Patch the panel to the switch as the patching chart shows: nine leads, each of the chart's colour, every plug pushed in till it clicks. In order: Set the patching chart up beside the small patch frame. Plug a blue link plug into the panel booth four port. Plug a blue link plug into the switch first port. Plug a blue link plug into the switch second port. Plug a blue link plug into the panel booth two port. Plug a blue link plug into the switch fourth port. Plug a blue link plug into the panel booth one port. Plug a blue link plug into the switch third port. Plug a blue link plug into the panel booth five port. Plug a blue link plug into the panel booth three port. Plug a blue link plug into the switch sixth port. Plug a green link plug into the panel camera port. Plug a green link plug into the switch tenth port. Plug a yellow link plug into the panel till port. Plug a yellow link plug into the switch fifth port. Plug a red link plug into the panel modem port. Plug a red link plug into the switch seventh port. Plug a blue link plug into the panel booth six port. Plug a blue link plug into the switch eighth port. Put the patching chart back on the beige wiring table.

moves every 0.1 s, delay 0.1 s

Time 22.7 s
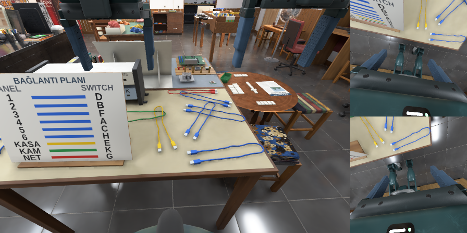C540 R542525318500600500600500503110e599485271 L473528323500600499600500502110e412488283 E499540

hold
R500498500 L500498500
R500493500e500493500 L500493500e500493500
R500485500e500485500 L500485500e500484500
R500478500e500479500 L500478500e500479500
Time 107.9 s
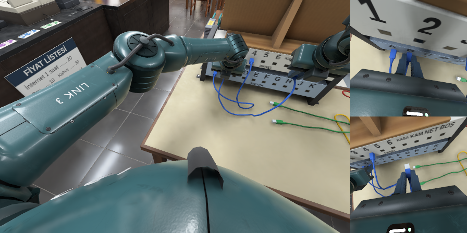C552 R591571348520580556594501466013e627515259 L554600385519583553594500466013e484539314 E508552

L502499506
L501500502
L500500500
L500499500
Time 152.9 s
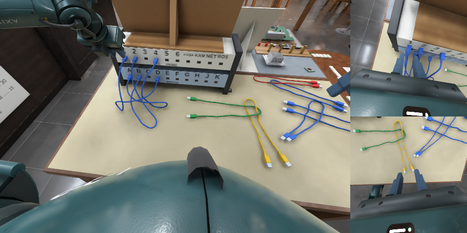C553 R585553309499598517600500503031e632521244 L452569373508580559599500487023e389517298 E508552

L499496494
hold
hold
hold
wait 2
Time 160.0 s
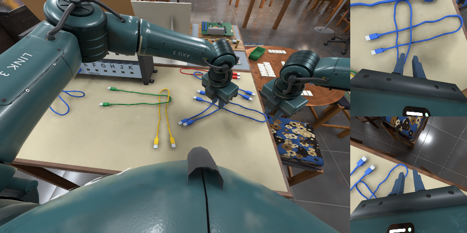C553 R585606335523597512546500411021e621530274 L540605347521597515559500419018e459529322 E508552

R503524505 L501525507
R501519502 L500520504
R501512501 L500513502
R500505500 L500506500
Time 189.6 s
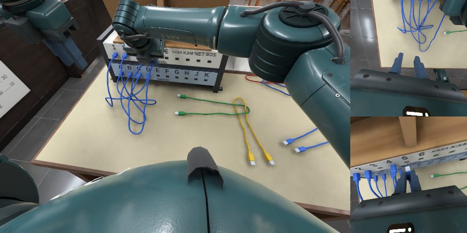C553 R480577375509581558599501484013e540526305 L441552332506598516594500466030e378515282 E508552

hold
R501500506501501500500
R501501511502501500500
R501501512
R501500510
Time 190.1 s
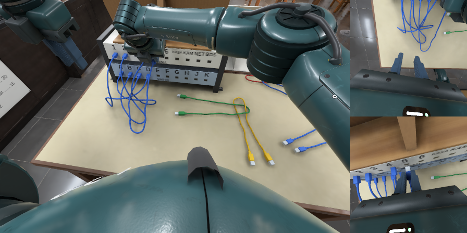C553 R480577377509580559599501483013e539527305 L441552332506599516594500466030e378515282 E508552

R502500508
R501500508
R501500507
hold
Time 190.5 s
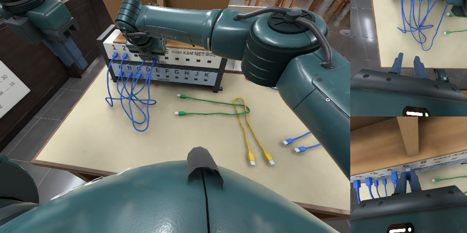C553 R481577380509580559599501483013e537528304 L441552332506598516594500466030e378515282 E508552

hold
R501500506
R501500508
hold
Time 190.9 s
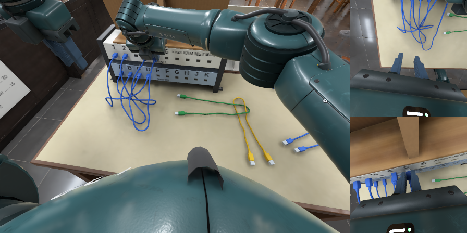C553 R481577381510580559599500483013e537528304 L441552332506598516594500466030e378515282 E508552

R501500507
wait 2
R501500504
R500500501502499500510
R500500500502499500505
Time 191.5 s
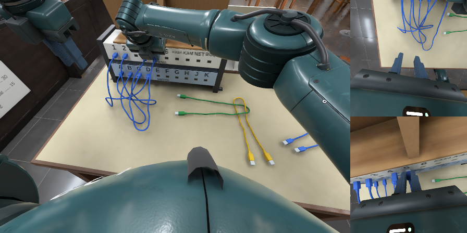C553 R481577381510580559599500483014e536528304 L441552332506598516594500466030e378515282 E508552

hold
R499501495500500500500
R499503492498500500500
R500503494
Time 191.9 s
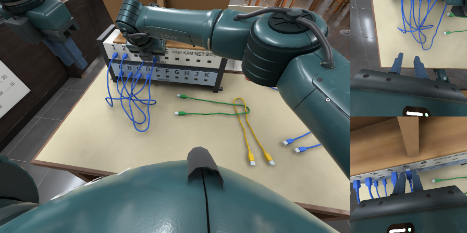C553 R481578380509580559599500484018e538528304 L441552332506598516594500466030e378515282 E508552

hold
hold
R500500499500500500482
hold
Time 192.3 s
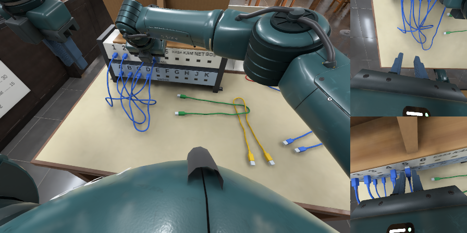C553 R481578379509581558599500484016e538528305 L441552332506598516594500466030e378515282 E508552

R500500500
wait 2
R501500503
R501500505
R501500507
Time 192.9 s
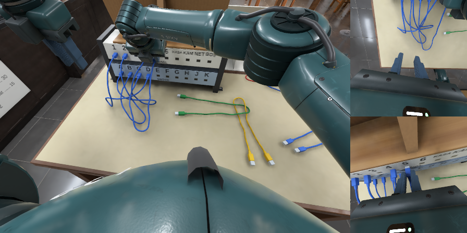C553 R481578379509581558599500484013e538528305 L441552332506598516594500466030e378515282 E508552

R502500510
R502500512
R503500513
R502500511
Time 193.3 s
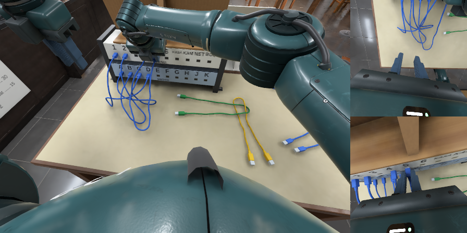C553 R481578380509582557599500484013e537529304 L441552332506598516594500466030e378515282 E508552

R503500512
hold
hold
R502501509
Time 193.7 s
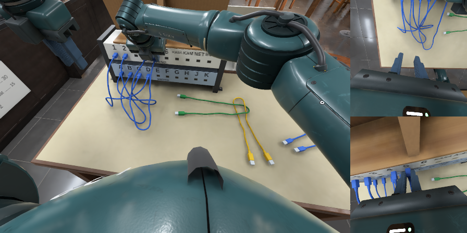C552 R481578381509582556599500484013e535529305 L441552332506598517594500466030e378515283 E508552

R502501507
R502501505
R501501503
hold
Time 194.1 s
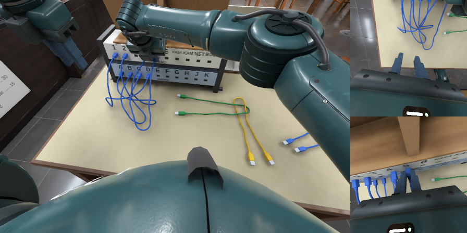C553 R481578380509581558599500484013e537529304 L441552332506598516594500466030e378515282 E508552

hold
R501500503501500500510
R501500503501500500506
hold
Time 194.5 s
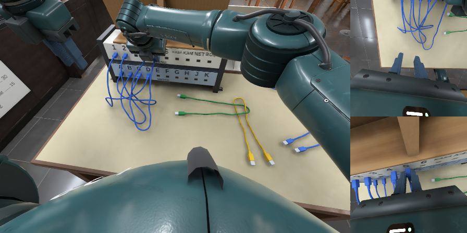C553 R481578380509581558599500484018e537528304 L441552332506598516594500466030e378515282 E508552

hold
R499499498500500500504
R498491493
R498482486
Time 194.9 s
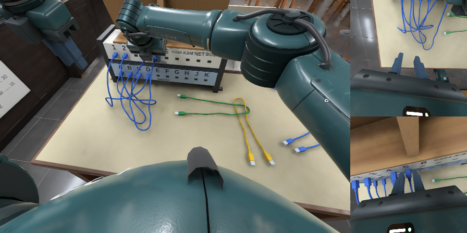C553 R481578380509581558599500484023e537528304 L441552332506599516594500466030e378515282 E508552

R497477479
R497478476
R496483480
R498489488
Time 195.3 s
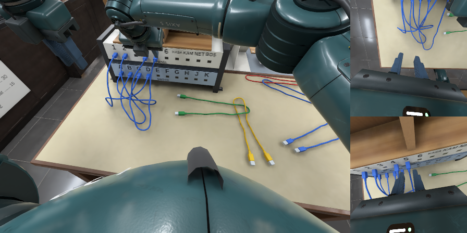C553 R480570373509580559599500484023e541522304 L441552332506598516594500466030e378515282 E508552

R499496495
R500499498
hold
hold
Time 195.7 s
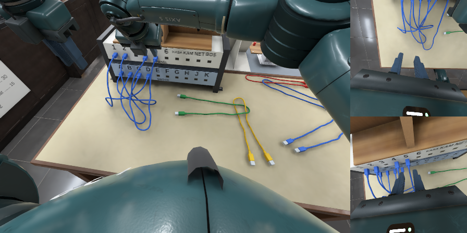C553 R479567369509581558599500484023e542520304 L441552332506599516594500466030e378515282 E508552

hold
B500497498
B501493493
B502488488
B504483483
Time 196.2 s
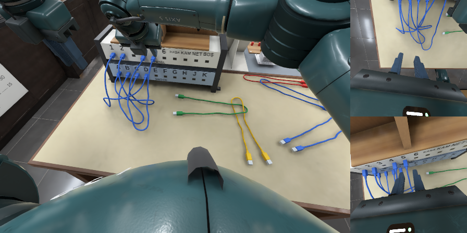C553 R479567369509581558599500484023e541520304 L441552332506598516594500466030e377515281 E508552

L500500500 B504478479
B505473475
B505470472
B506467469
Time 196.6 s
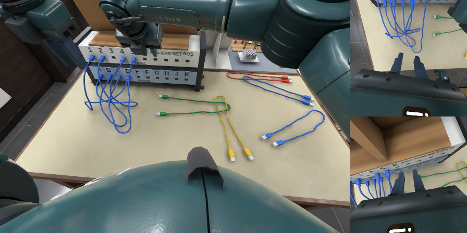C553 R479567369509581558599500484023e540520304 L441552332506598516594500466030e376515280 E508552

B506465467
B506463465
B506462464
B506462463
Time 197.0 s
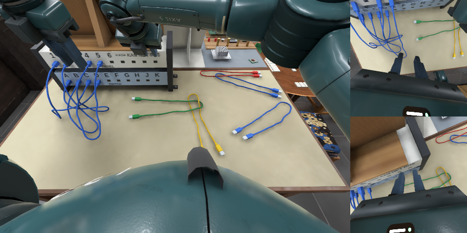C553 R479567369509581558599500484023e542520304 L441552332506599516594500466030e378515282 E508552

B506462464
B506463465
B506465467
B505468469
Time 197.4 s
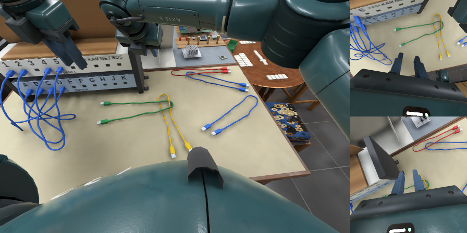C553 R479567369509581558599500484023e539520304 L441552332506599516594500466030e375515280 E508552

B505471472
B504474475
B504478479
B503482483
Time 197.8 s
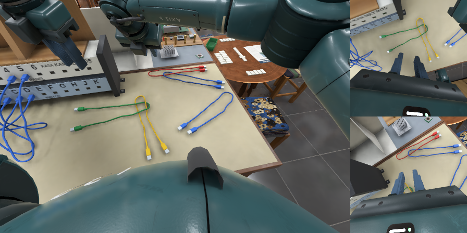C553 R479567369509581558599500484023e542520304 L441552332505599516594500466030e378515282 E508552

B502487488
B501492493
hold
hold
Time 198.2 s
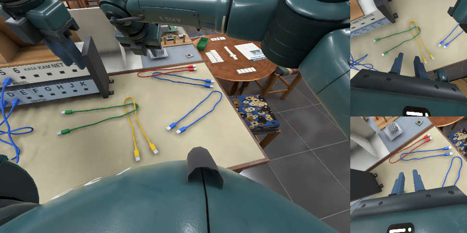C553 R479567369509581558599500484023e542520304 L441552332505599516594500466030e378515282 E508552

hold
hold
hold
R513498496498499500503 L508505500501492500500
